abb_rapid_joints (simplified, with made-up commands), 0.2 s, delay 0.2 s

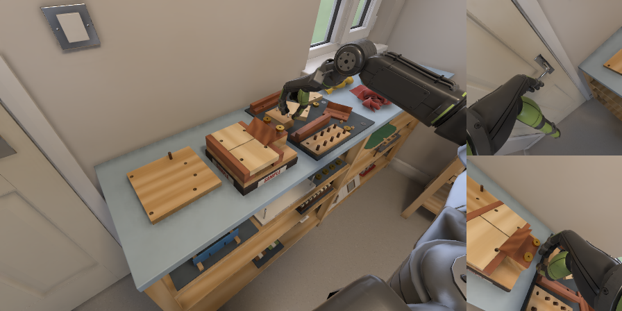R joints 83 79 -71 92 90 -61 -1, 513 -441 167, 7 2 -100, 97 24 7, 18, tips 15 30 124, 24 63 125, 6 64 125, -10 40 66, -21 39 60. L joints 109 64 -72 102 83 -93 36, 480 327 318, 0 0 -100, -100 0 0, 96, tips 15 12 123, 21 -106 124, 4 -106 125, -13 -107 122, -28 -104 102. Torso joints 340. Base. Camera 95 -38 513, 65 -33 -69, -45 -89 0
T_ROB_R: MoveAbsJ [82.7,79.5,-71.0,92.4,90.2,-60.6,-1.5], v10, fine, tool0;
T_ROB_R: g_MoveTo 18.2;
T_ROB_R: Set_thumb [15.2,30.5,124.0];
T_ROB_R: Set_index [23.6,63.5,125.0];
T_ROB_R: Set_middle [6.0,63.9,124.6];
T_ROB_R: Set_ring [-9.6,40.3,65.6];
T_ROB_R: Set_little [-21.0,38.7,59.9];
T_ROB_L: MoveAbsJ [108.8,64.5,-71.8,101.7,82.7,-93.2,35.8], v10, fine, tool0;
T_ROB_L: g_MoveTo 96.0;
T_ROB_L: Set_thumb [15.1,12.0,123.1];
T_ROB_L: Set_index [21.1,-105.7,124.2];
T_ROB_L: Set_middle [4.0,-106.2,125.3];
T_ROB_L: Set_ring [-12.5,-106.9,121.5];
T_ROB_L: Set_little [-28.1,-104.4,102.2];
Set_torso [339.5];
Set_base [0.0,0.0,0.0];

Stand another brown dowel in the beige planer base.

T_ROB_R: MoveAbsJ [75.2,83.5,-70.6,78.3,112.9,-61.5,-40.9], v300, fine, tool0;
T_ROB_R: g_MoveTo 18.5;
T_ROB_R: Set_index [23.6,62.9,125.0];
T_ROB_R: Set_ring [-9.6,40.8,65.1];
T_ROB_R: Set_little [-20.7,38.7,60.0];
T_ROB_L: MoveAbsJ [108.8,64.4,-71.8,101.7,82.7,-93.2,35.8], v10, fine, tool0;
Set_base [-0.1,0.2,0.0];
